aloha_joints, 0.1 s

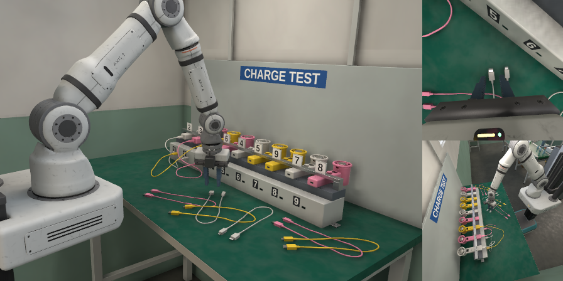R joints 8 39 117 24 17 -61, 555 -47 46, 16 9 -98, 51 -86 0, 30. Torso joints 533. Base. Camera -308 -822 472, 72 66 -23, 68 -73 2
[0.147, 0.683, 2.048, 0.412, 0.290, -1.067, 0.28, 0.533, 0.000, 0.000, 0.000]

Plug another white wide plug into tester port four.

[0.146, 0.693, 2.048, 0.424, 0.281, -1.079, 0.28, 0.533, 0.000, 0.000, 0.000]
